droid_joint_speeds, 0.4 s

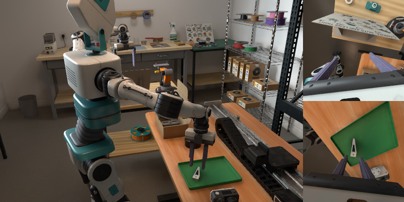R joints 90 80 -116 105 -98 75 -6, 336 -465 81, -15 -10 -98, 55 -84 0, 46. L joints 137 70 -122 100 -74 100 117, 411 411 352, 0 0 -100, 100 0 0, 128. Torso joints 389. Base. Camera -335 -1211 825, 47 80 -39, 86 -52 -3

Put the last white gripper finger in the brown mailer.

[-0.20, -0.19, -0.16, -0.20, -0.03, -0.36, 0.06, 0.64, 0.01, 0.00, 0.00, -0.01, 0.01, 0.01, 0.00, 0.00, -0.005, 0.000, 0.000, 0.000]
